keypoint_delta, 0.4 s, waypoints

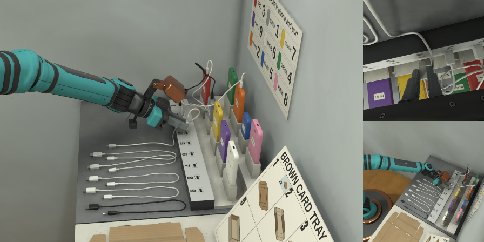R 37 904 1326, 86 49 11, -13 0 99, 15. Base. Camera 976, 2 56 83, 100 -3 0

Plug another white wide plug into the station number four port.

R500511500498500514502500485 B500500500
